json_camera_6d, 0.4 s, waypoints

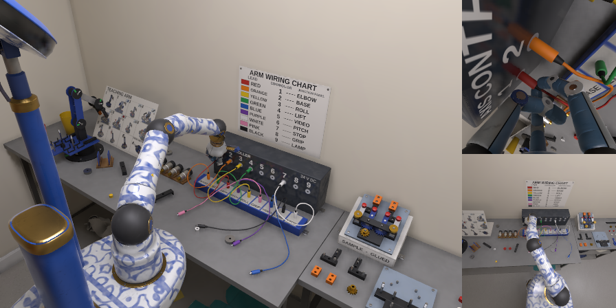R -67 28 1706, -4 54 84, -63 64 -44, 14, tips 0 28 101, 8 1 143, -10 1 144. Base. Camera 1841, 1 -85 -53
{"arm": {"position": [-0.067, 0.028, 1.706], "rotation": [0.773, 0.553, -0.311, -0.633, 0.638, -0.438], "gripper": 0.014, "thumb": [0.000, 0.028, 0.101], "index": [0.008, 0.001, 0.143], "middle": [-0.010, 0.001, 0.144]}, "base": [0.000, 0.000, 0.000]}

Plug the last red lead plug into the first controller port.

{"arm": {"position": [-0.066, 0.028, 1.706], "rotation": [0.772, 0.553, -0.313, -0.634, 0.638, -0.438], "gripper": 0.027, "thumb": [0.000, 0.028, 0.101], "index": [0.017, 0.007, 0.143], "middle": [-0.019, 0.006, 0.143]}, "base": [0.000, 0.000, 0.000]}
